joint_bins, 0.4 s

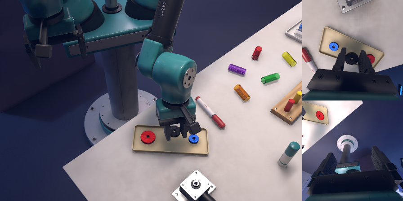R joints -14 19 108 -23 60 27, 549 -236 1085, 0 0 -100, 0 -100 0, 94. L joints -22 54 97 -45 31 51, 697 5 863, 23 -4 -97, -14 -99 0, 35. Camera 1092 -198 1510, -62 21 -76, 32 95 0

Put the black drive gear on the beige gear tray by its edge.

128 128 128 128 128 128 255 130 131 138 109 118 147 0
